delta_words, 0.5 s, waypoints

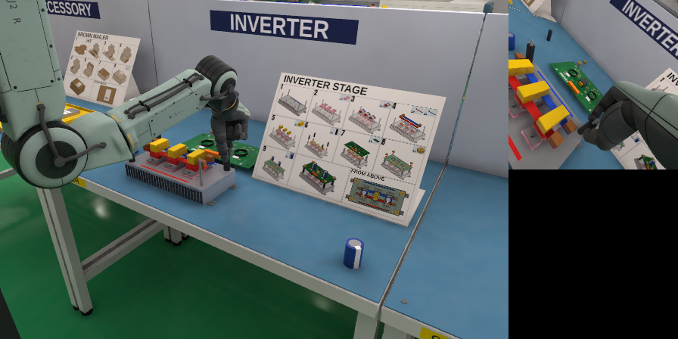R -69 420 900, 0 100 3, 23 -3 97, 7, tips 20 36 148, 22 71 151, 8 54 76, -13 51 67. Base. Camera 517, 0 46 89, 100 0 0

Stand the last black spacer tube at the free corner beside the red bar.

R left 20 up 62 away 48 tipnear 1 cw 2 open 17t500489500i498514499m500498508r500497512 B500500500
